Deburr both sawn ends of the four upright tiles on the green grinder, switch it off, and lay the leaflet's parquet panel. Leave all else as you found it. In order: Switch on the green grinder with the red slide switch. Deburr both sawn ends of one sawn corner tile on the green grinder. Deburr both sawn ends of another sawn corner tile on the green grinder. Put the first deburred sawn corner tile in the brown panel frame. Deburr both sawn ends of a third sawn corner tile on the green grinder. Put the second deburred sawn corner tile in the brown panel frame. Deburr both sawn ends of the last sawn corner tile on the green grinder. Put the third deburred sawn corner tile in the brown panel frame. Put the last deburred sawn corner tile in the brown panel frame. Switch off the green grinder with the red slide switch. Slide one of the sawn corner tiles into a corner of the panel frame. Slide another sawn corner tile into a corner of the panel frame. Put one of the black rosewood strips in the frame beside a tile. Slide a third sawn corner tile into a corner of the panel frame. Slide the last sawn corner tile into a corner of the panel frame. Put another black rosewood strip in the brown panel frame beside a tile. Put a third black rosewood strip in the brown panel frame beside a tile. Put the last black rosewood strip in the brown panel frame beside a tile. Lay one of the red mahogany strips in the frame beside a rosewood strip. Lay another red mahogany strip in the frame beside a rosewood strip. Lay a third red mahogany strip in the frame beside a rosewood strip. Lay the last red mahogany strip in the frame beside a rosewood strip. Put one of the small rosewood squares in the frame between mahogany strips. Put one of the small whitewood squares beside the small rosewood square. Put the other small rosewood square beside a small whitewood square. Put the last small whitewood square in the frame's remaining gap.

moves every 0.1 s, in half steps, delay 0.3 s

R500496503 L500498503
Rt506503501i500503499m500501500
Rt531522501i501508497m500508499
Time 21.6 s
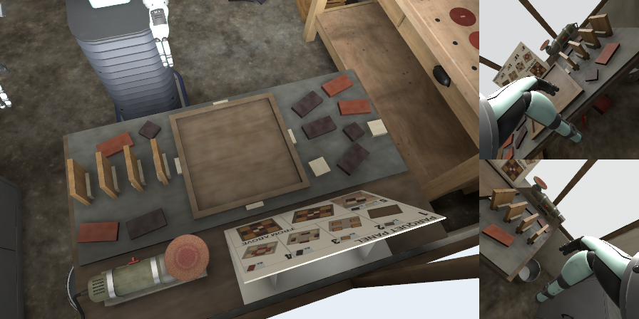C565 R366653366500600500529500404081t513490603i518589604m503590605e290621412 L452667411500600500471500596081t513510603i518411604m503411605e513630466

Rt548548489i503521488m500521494
Rt542569472i504526481m500528489
Rt510575460i504523481m500525486
Rt488555467i502512488m500518487
R500498503t484527484i501504496m500508493
Rt490508497i499500501m500501499
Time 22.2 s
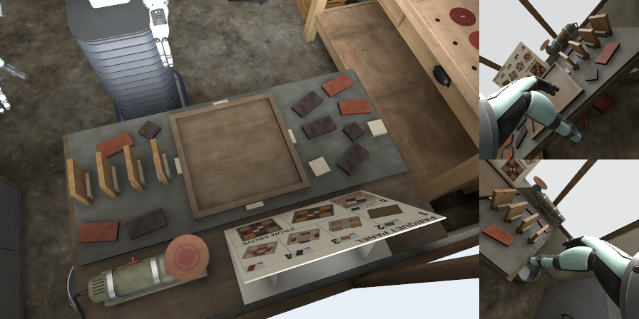C565 R366653366500600500529500404064t561532595i520607594m503610600e290621412 L452667411500600500471500596081t513510603i518411604m503411605e513630466

Rt496494506i494480515m500478513
Rt492482511i492451523m500439513
Rt483470509i494433517m501418483
Rt473463499i498447506m502437461
Rt477471495i500471498m501472462
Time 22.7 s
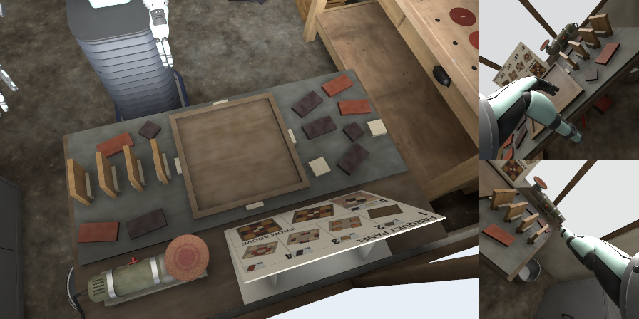C565 R366653366500600500529500404021t551583566i520613590m503620593e290621412 L452667411500600500471500596081t513510603i518411604m503411605e513630466

Rt485481495
Rt492491498i500496499
Rt497497498i500496499
Rt499499499m501500499
Rt499499499 Li501500500
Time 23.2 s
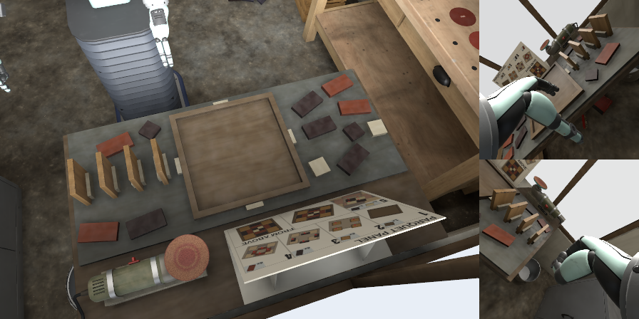C565 R366653366500600500529500404000t523541571i514545606m505537564e290621412 L452667411500600500471500596081t513510603i518411604m503411605e513630466

Rt499499499 Lm501500500
Rt499500498 Li502500500m502500500
Ri500499500
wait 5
R507496505502500496500
R519494510505502488500e503502495
R532492515511504479500e507498493
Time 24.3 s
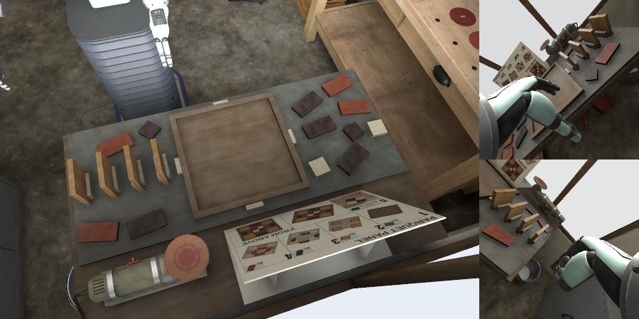C565 R366653366500600500529500404000t518537568i514540605m506537562e290621412 L452667411500600500471500596081t513510603i520411604m505411605e513630466

R544490519516504473500e509498492
R555484526522506464500e510498491
R566476532528508456500e512496492 Le497504497
R574466538535510450500e512494492 Le497504497
R583454544544514442500e515494492 Le497504497
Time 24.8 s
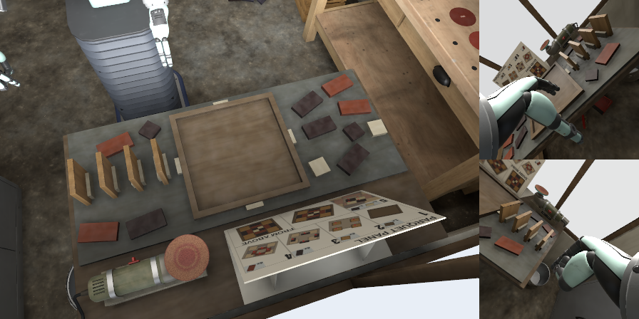C565 R375651370518598510526505404000t518537568i514540605m506537562e291621411 L452667411500600500471500596081t513510603i520411604m505411605e513630466

R588438547553518436500e516492491 L500496503e497504497
R589422549566522433500e519492488 Le497504497
R585406547578524431500e520492490 Le499504499
R580388538589526428500e523492490
R571374528602530428500e523490490
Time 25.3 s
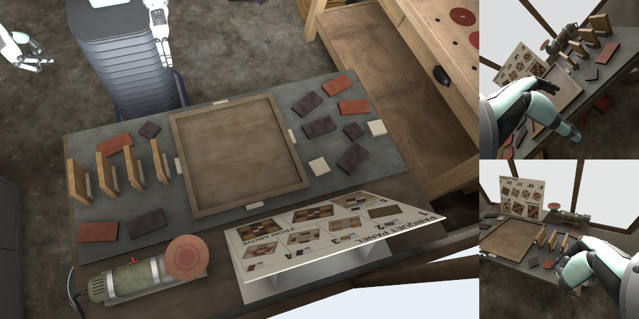C565 R396641380560572536523528407000t518537568i514540605m506537562e295619409 L452667411500600500471500596081t513510603i520411604m505411605e512630466

R559366512615530427500e525486491
R544362490624528429500e526488490
R530370468634526431500e529486490
R518384449641524433500
R507404432645522434500
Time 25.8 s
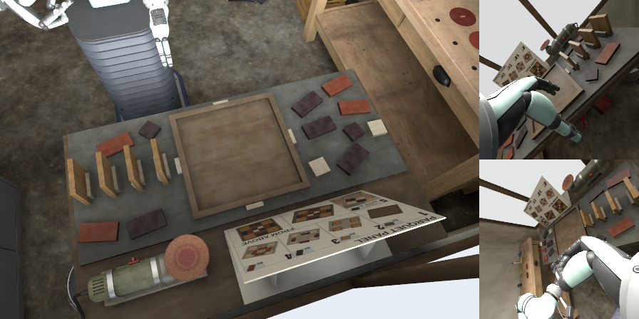C565 R419603388590471533542581458000t518537568i514540605m506537562e302613406 L452667411500600500471500596081t513510603i520411604m505411605e513630466

R497430422648522435500
R490458417650522433500
R487488423647522433500
R486514430642524434500e531482496
R486536443635526435500e531478499
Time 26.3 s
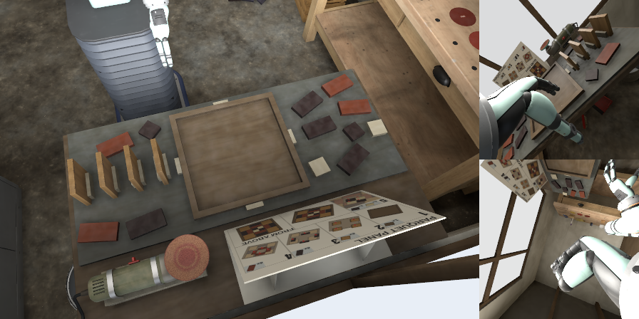C565 R421577367554442439584537539000t518537568i514540605m506537562e310607405 L452667411500600500471500596081t513510603i520411604m505411605e513630466

R485550460628532439500e533476500
R484558479619536444500e531476502
R483562496608542449500e528476504
R480562507597548456500e530480503
R475560514588552464500e530482503
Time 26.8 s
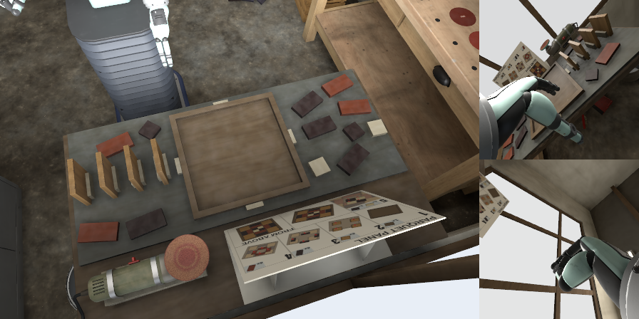C565 R417589350521532408583444500000t518537568i514540605m506537562e318602405 L452667411500600500471500596081t513510603i520411604m505411605e513630466

R471552518577554472500e530482503
R469544522566552481500e530484503
R467534527554548489500e527486503
R472526528543544494500e525490501
R474518528534538496500e524492500
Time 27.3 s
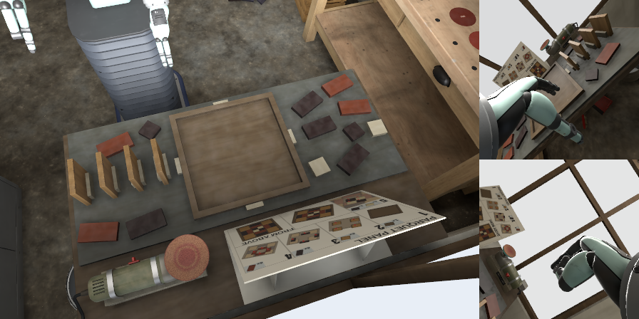C565 R410608353511588453542453422000t518537568i514540605m506537562e324597406 L452667411500600500471500596081t513510603i520411604m505411605e513630466

R477512526528532499500e521494500
R482508522523526501500e518496500
R486504518515518502500e514496501
R491500514510512502500e511498501
R494500508506508500500
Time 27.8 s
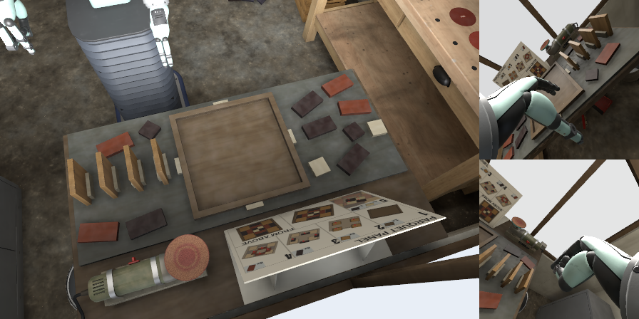C565 R404615361505599484508483402000t518537568i514540605m506537562e329595407 L452667411500600500471500596081t513510603i520411604m505411605e513630466

hold
hold
hold
hold
R498494504
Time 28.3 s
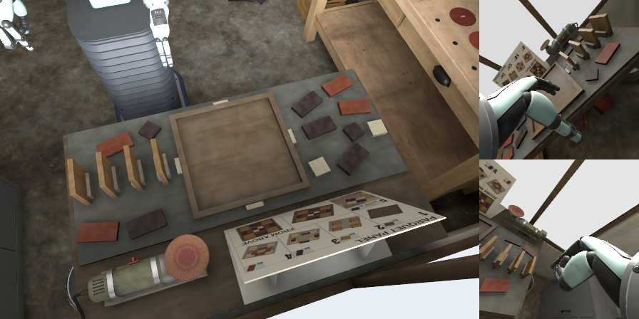C565 R402616363503599490500490401000t518537568i514540605m506537562e330594407 L452667411500600500471500596081t513510603i520411604m505411605e513631466

R497494505
hold
R497496503
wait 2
B502500500
B508502500
B517504501
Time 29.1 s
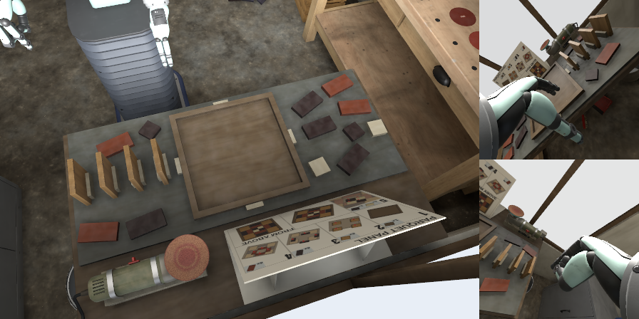C565 R402615363503599490500490401000t518537568i514540605m506537562e329594407 L452667411500600500471500596081t513510603i520411604m505411605e513631466

B527506502
B536508502
B544510503
B550511503
B555512503
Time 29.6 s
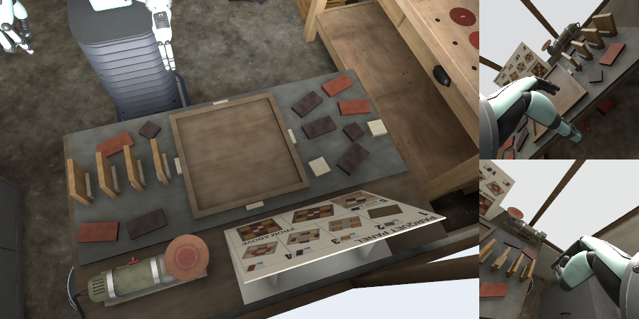C565 R406615356503599490500490401000t518537568i514540605m506537562e336594397 L456667403500600500471500596081t513510603i520411604m505411605e518631456

B559514504
B561514504
B561513504
B559513504
B556513503
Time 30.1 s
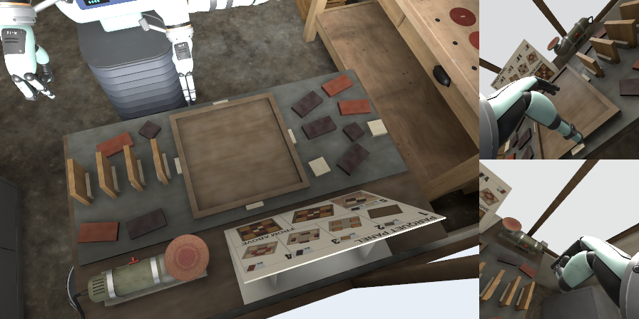C565 R423615329503599490502490401000t518537568i514540605m506537562e353594369 L473667378500600500470500595081t513510603i520411604m505411605e534631431

B551512503
B545510503
B538508502
B530506501
B520505501
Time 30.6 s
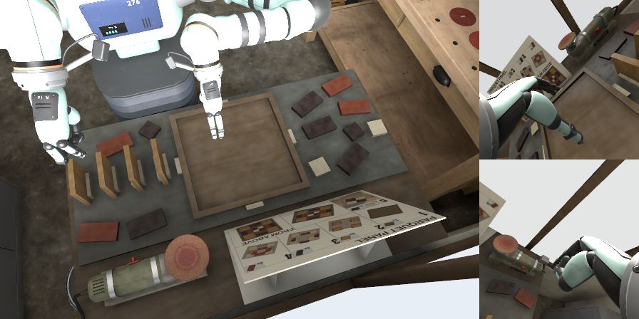C565 R442615302503599490503490401000t518537568i514540605m506537562e369593343 L491667351500600500468500595081t513510603i520411604m505411605e550630406

B510503501
hold
hold
hold
hold
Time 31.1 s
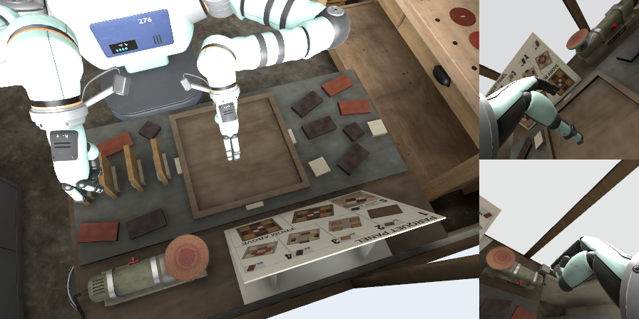C565 R449616292503599490503490401000t518537568i514540605m506537562e374593334 L497667341500600500468499595081t513510603i520411604m505411605e556630399

hold
hold
hold
hold
hold
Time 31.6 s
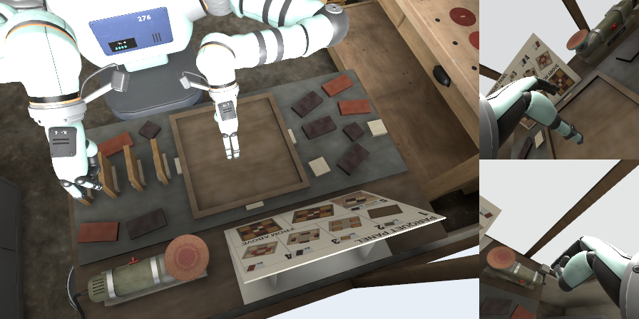C565 R448615292503599490503490401000t518537568i514540605m506537562e374594334 L497667341500600500468500595081t513510603i520411604m505411605e555631399

R497500503 L499496501
R496514496 L503488497507496505500
R492534488 L509474495515492511500
R484564476 L516454488523484517500
R478590469 L524438484531476523500
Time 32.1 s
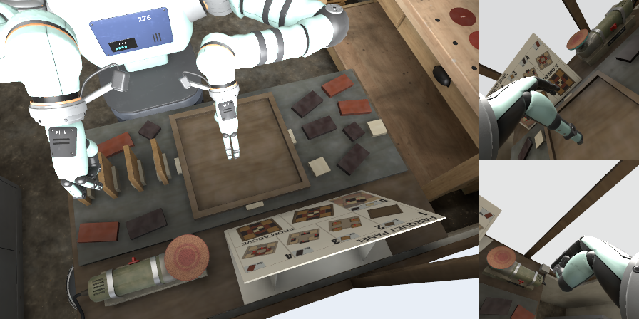C565 R448615293503599490503490401000t518537568i514540605m506537562e374594334 L497667342500600500468500595081t513510603i520411604m505411605e555630399

R475606466 L526428484531472526500
R474610462 L528422486525470526500
R475612463 L529422487517468522500
R476612465 L529422487510466520500
R478614466 L530424489503466519500
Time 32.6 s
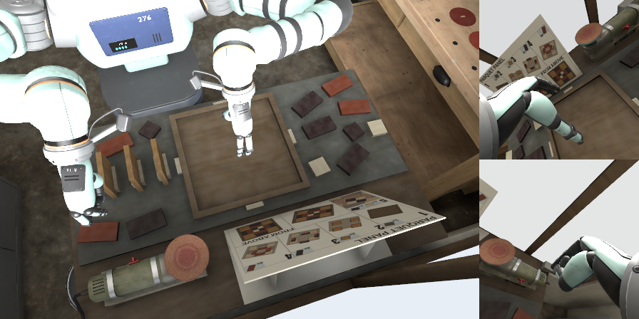C565 R444639284503599490503490401000t518537568i514540605m506537562e367608328 L502652338477595523453469583081t513510603i520411604m505411605e554618400

R480614472 L529424490495466518500e498476513
R485612481 L527424492486466518500e503484519
R491602490 L529424493481466517500
R495574497 L529424493473468518500
R499544501 L527424494465468521500
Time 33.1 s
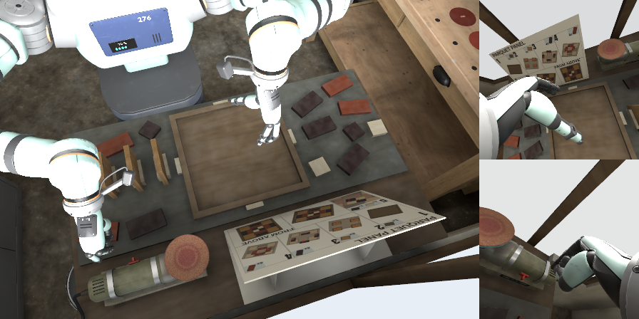C565 R438671275503599490503490401000t518537568i514540605m506537562e363626324 L510631334452587515437455563081t513510603i520411604m505411605e553609404

R500518503 L527424494458468522500
R500506503 L527428494451472523500
L526430496445476525500
L523436496443478524500
L516452497455484519500
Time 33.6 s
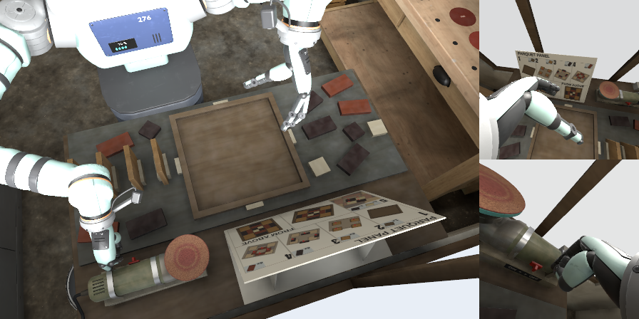C565 R437686274503599490503490401000t518537568i514540605m506537562e364632323 L517613331439576477428459556081t513510603i520411604m505411605e556607413

L507470499469492514500
L503486500484496506500
hold
hold
hold
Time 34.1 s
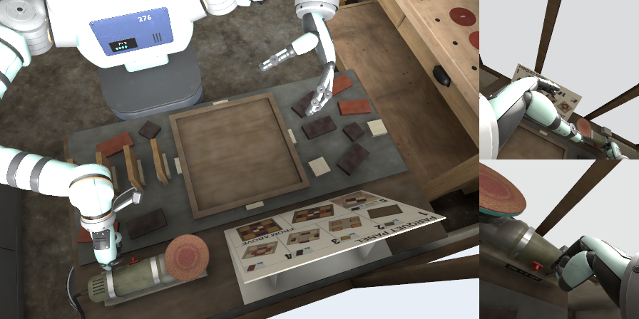C565 R437686274503599490503490401000t518537568i514540605m506537562e364633323 L523597328434544439425470559081t513510603i520411604m505411605e560612426

hold
hold
L497496503
L496494504
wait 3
R500510503
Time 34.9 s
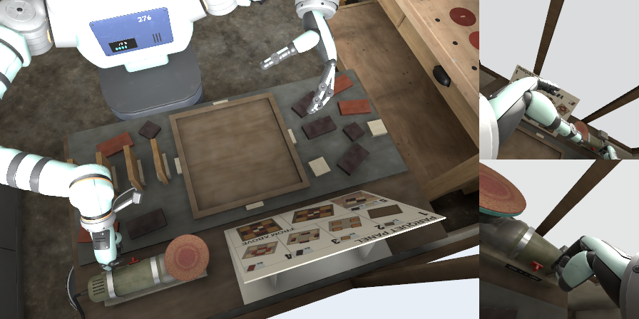C565 R437686274503599490503490401000t518537568i514540605m506537562e364633323 L522597328435544438425471559081t513510603i520411604m505411605e560611426

R498526504
R498536504
R500540503
R499530501
R500516503
R507504505
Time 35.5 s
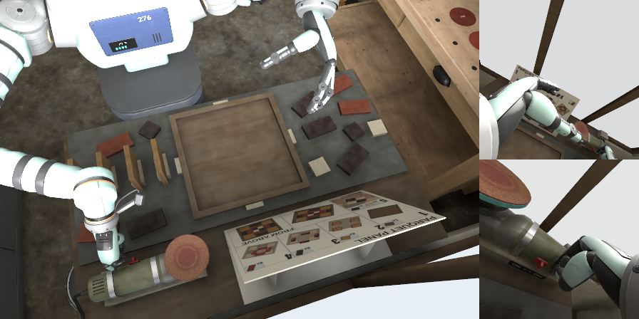C565 R438691274503599490503490401000t518537568i514540605m506537562e364636323 L522597328435544438425471559081t513510603i520411604m505411605e560611426

R512500508
R518498508
R518498505m499500500
R512498505500500500500
Rm499500501
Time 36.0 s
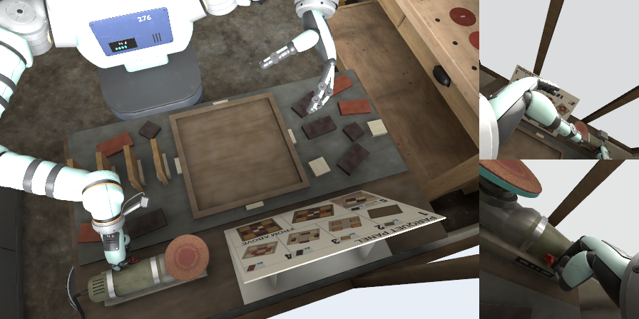C565 R440696275503599490503490401000t518537568i514541605m506537562e367639323 L522597328435544438425471559081t513510603i520411604m505411605e560611426

R497498500
R494498500
R491494502
R491486508
R488460529500498500500
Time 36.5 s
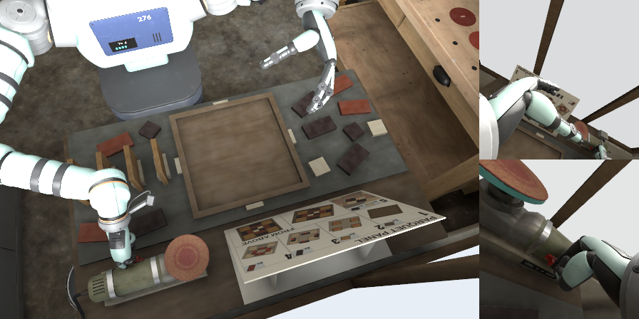C565 R442696275503599490503490401000t518537568i514541605m505536562e368639323 L522597328435543438425471559081t513510603i520411604m505411605e560611426

R486434553501494501500m501500500e473454506
R487426573505478503500
R491426586510460505500
R494432589512454505500
R495440582511456506500
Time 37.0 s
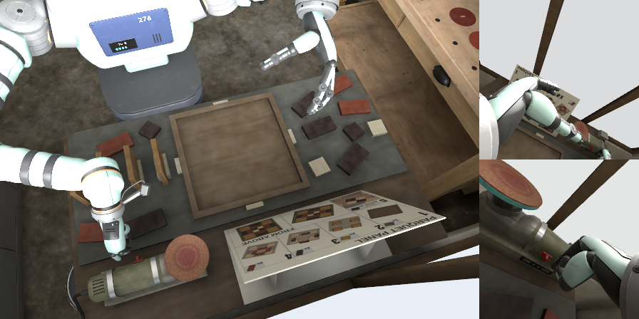C565 R439689281503599490505490401000t518537568i514540605m505537563e364633323 L522597328434544438425471559081t513510603i520411604m505411605e560611426

R498456561510466505500
R501470540508478503500
R500484521504488502500
hold
R497496503
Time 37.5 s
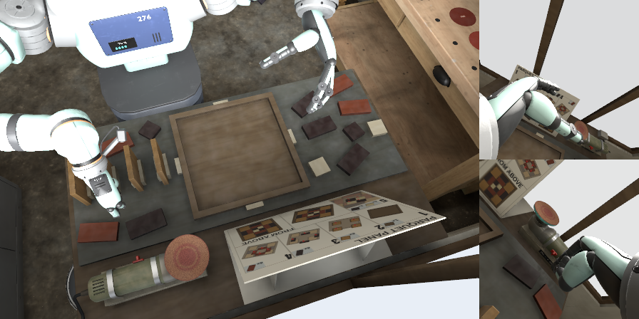C565 R438672303501600499542499409000t518537568i514540605m506537563e352622328 L522597328435543438425471559081t513510603i520411604m505411605e560611426

hold
hold
hold
hold
hold
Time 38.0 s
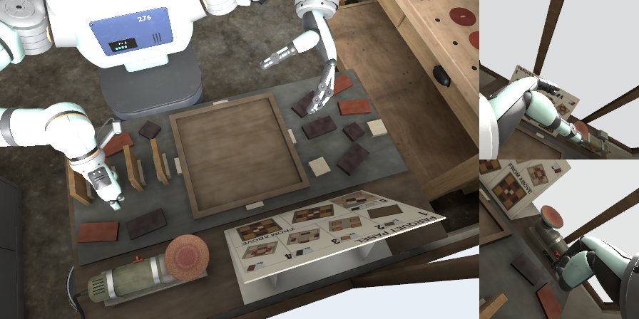C565 R438671305500600500545500411000t518537568i514540605m506537563e352622328 L522597328435544438425471559081t513510603i520411604m505411605e560611426

Rt500500503i500503501m500500501
Rt499497517i499516504m499501511
Rt497481533i500531503m498514530
Rt495462532i504540499m499539539
Rt496459519i504534496m501549529
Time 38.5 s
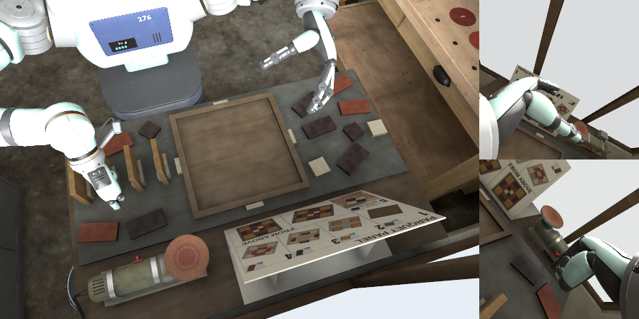C565 R438671305500600500545500411000t518537569i514542605m506536564e352622328 L522597328435544438425471559081t513510603i520411604m505411605e560611426

Rt498470505i505522496m502536512
Rt499484499m501521501
Rt500493498
Rt500497499i501503499
R500498506501496501500t500508501i501495501m500492500
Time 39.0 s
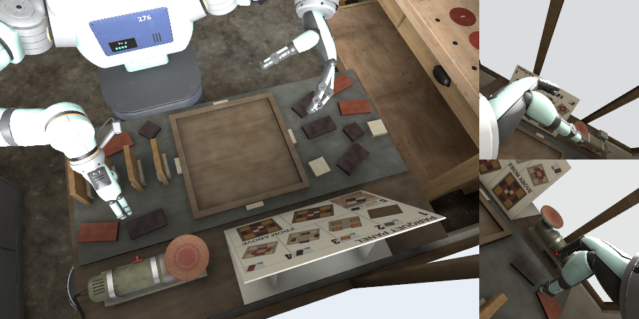C565 R438671305500600500545500411073t513497605i518583606m505581606e352622328 L522597328435544438425471559081t513510603i520411604m505411605e560611426

R502500511504488504500t500514501i501488501m500488500
R506502522509476508500t500515501i500489500m500488500
R511504536515462511500t500512500m500488500
R513506545518452508500t500512500i500494499m500488500
R513506547518446505500t500506500i500489500m500488500
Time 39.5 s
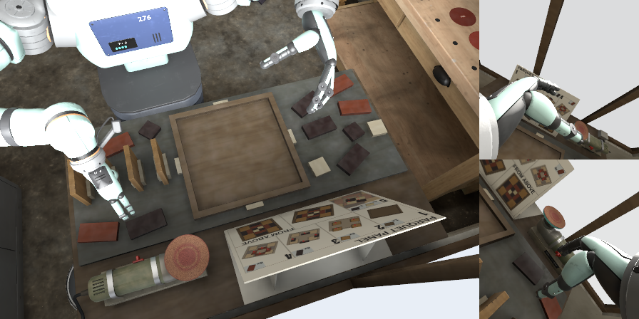C565 R438671306498600501549502413072t513498605i520582607m505582605e352622328 L522597328435544438425471559081t513510603i520411604m505411605e560611426

R513506550515446502500t500505500i500489500m500495500
R513506550514448498500t500503500i500495500m500496500
R513506550512450492500
R513506550509450489500t501513498i500494499m500492498
R511508552506450486500t500502500i500498500m500498500
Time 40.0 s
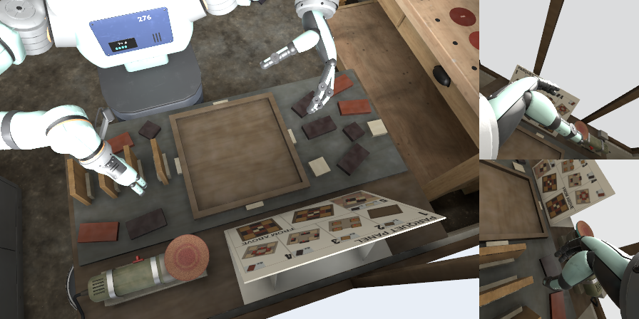C565 R442673317488598513581517444041t513512605i520566606m505565605e353625327 L522597328435544438425471559081t513510603i520411604m505411605e560611426

R510508553502452482500t500498500m500501500
R510508553498452480500i500502500
R510506553493452477500
R510506550490456477500
R507506544488462478500
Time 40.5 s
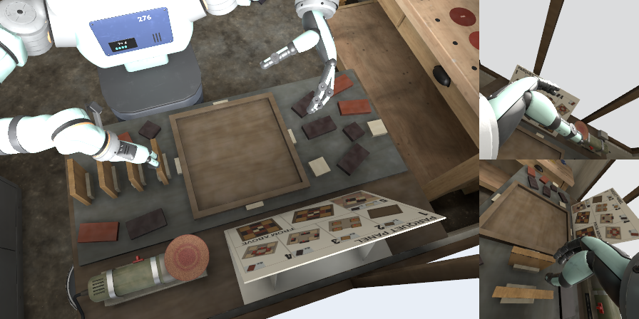C565 R446676331492599514599509488031t513518604i520562605m505561605e352634327 L522597328434544438425471559081t513510603i520411604m505411605e560611426

R505504533490472482500
R502502520493484490500
hold
R500498503499498499500
hold
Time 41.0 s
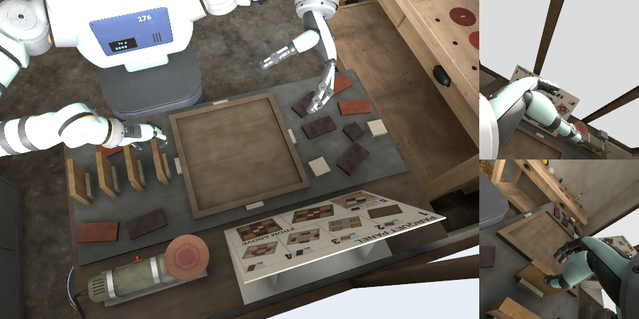C565 R449678343509600504596490527036t513515604i520563605m505563605e351644328 L522597328435544438425471559081t513510603i520411604m505411605e560611426

hold
hold
hold
hold
hold
